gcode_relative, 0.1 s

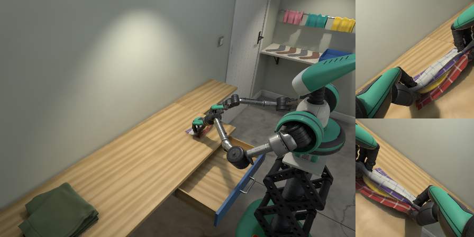R 619 -100 906, 14 10 -99, 99 7 15, 1, tips 16 36 125, 20 53 126, 4 52 125, -13 49 123, -27 49 109. L 624 78 905, 14 -9 -99, -98 10 -15, 0, tips 15 -36 125, 21 -51 126, 3 -51 125, -13 -47 122, -27 -49 110. Base. Camera -80 1282 1924, 49 -67 -56, -80 -60 1

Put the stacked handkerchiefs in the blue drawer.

T1 G91 G1 X0.0 Y0.0 Z0.0 A0.0 B0.0 C0.0 S0.0
T2 G91 G1 X-0.9 Y0.0 Z-1.0 A0.0 B-0.5 C0.0 S0.0
